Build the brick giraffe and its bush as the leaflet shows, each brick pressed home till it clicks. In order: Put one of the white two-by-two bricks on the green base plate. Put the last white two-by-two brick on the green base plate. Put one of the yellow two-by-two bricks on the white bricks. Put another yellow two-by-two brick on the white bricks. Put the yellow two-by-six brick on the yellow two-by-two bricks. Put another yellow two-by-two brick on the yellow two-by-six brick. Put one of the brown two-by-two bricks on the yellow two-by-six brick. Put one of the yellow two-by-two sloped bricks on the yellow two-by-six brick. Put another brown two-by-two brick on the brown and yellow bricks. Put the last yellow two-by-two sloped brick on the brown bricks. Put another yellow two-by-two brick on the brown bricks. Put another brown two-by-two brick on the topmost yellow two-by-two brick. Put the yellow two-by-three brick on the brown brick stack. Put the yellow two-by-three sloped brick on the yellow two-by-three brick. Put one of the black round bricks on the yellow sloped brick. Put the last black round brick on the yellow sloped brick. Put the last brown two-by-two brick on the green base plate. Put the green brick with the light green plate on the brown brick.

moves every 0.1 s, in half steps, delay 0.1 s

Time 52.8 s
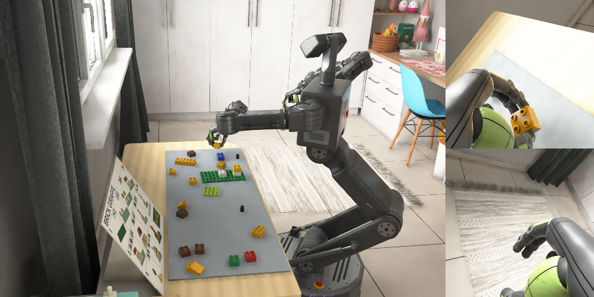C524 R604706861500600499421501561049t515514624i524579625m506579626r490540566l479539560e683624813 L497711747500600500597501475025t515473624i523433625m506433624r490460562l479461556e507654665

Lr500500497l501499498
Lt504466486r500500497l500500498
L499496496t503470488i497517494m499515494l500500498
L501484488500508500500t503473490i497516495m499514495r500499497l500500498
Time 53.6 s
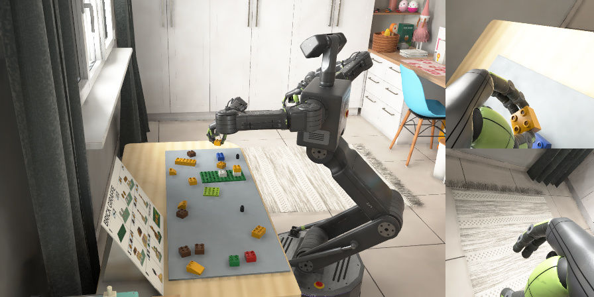C524 R604706861500600499421501561049t515514624i524579625m506579626r490540566l479539560e683624813 L498704738500600500591500459026t515474624i523433626m506433625r490459557l479459552e507650652

Re500498500 L507472435501536498500i499512496r500499499e513478408
L505476435501534498500t503474491i498514495m500512495r500498499e518480410
L505482433501534498500t503471490i497515495m500513495e523486407
L506486431501536498500t503469489i497516495m500514495
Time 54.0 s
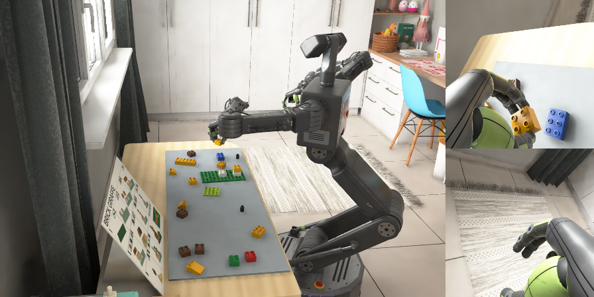C524 R604706861500600499421501561049t515514624i524579625m506579626r490540566l479539560e683624813 L499699724500600501577500436026t515474624i524434625m506433625r490457556l478458551e511646631

L506490431501536498500t504468488i498517495m499515494
L504494430501536498500
L504498430501536498500t503469488
L505502433502536499500t503470489
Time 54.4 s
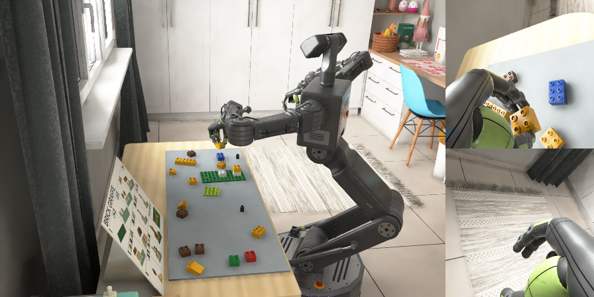C524 R604706861500600499421501561049t515514624i524579625m506579626r490540566l479539560e682624813 L500697709501600501557500418026t515474624i524434625m506433625r490457556l478458551e520646613

L505508433501536498500t503471490i497516495m499514495
L503516432501536498500
L503524434501536498500t503473491i498514496m500512496
L503534440500536500500t503475492m500511496
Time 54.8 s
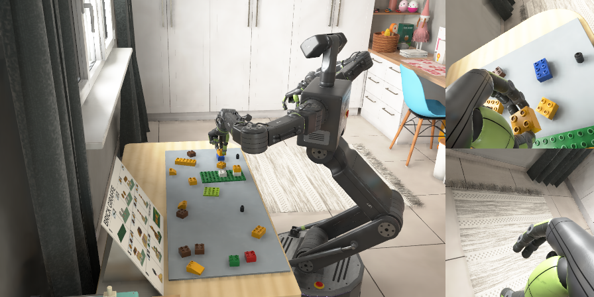C524 R604706861500600499421501561049t515514624i524579625m506579626r490540566l479539560e682624813 L502701695502600501533501406026t515474624i523434625m506433625r490457556l478458551e531647600

L503540447500532500500t503476492i499513496
L503542463500520500500t503477493
L500540479500508500500i498512496m500510496
L501526490
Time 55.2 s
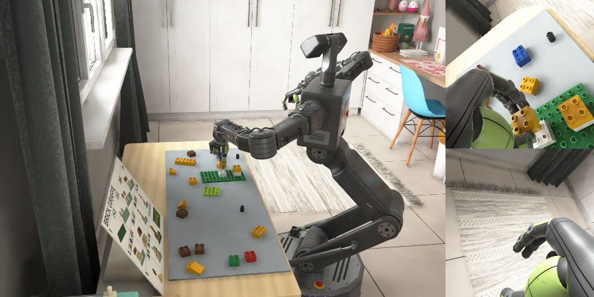C524 R604706861500600499421501561049t515514624i524579625m506579626r490540566l479539560e682624813 L502709687501600501518501402026t515474624i524434625m506433625r490457556l478458551e536649596

Lt502476492i498513496m499511496
Lt503474491
Lt503472490i498515495m499513495
Lt503471489
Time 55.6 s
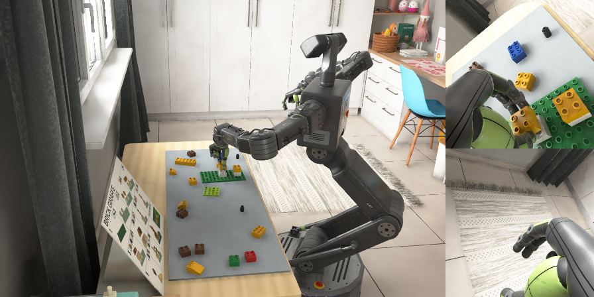C524 R604706861500600499421501561049t515514624i524579625m506579626r490540566l479539560e682624813 L503711686501600501518501402026t515474624i524434625m506433625r490457556l478458551e536649596

Lt503470489i498516495
L498500501
Lm500514494
Lt503471490m500513495
L498500499t503472490i498515495
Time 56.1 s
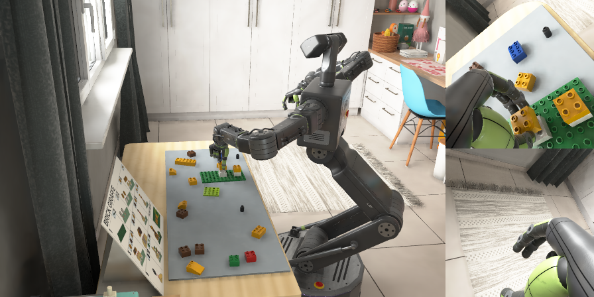C524 R604706861500600499421501561049t515514624i524579625m506579626r490540566l479539560e682624813 L502711687501600501518501402026t515474624i524434625m507433625r490457556l478458551e536649596

Lt503473491i498514496m499512495
Lt502474491
L501504496t502475492i498513496m499511496
L500510492501502504500t502476492
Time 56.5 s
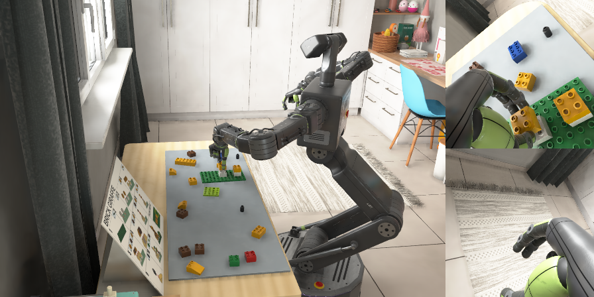C524 R604706861500600499421501561049t515514624i524579625m506579626r490540566l479539560e682624813 L502711686501600501518501402026t515474624i523433625m506433625r490457556l478458551e536649596

L501512490i499513496
L500510494499500502500
L499506496t502474491i499514495m500512495
L497502497
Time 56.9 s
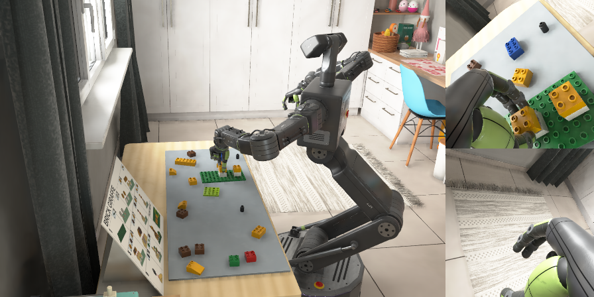C524 R604706861500600499421501561049t515514624i524579625m506579626r490540566l479539560e682624813 L502713685499600501517501401026t515474624i524433625m506433625r490457556l478458551e537650595

L499502498
L502502499t503472490i498515496m499513495
Lt503470489
L501502504500500500500i498516495m499514494
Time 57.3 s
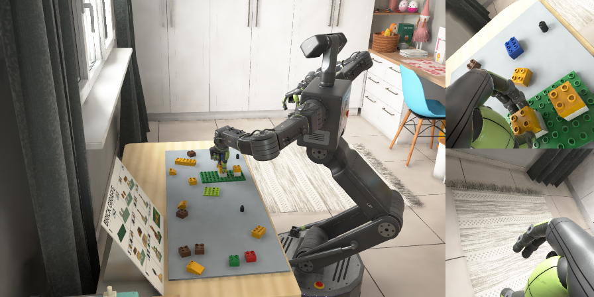C524 R604706861500600499421501561049t515514624i524579625m506579626r490540566l479539560e682624813 L503713685499600501517501402026t515474624i524433625m506433625r490457556l478458551e537650595

L497502503
L494502500t503472490i498515495m500513495
L495502496
L499504498
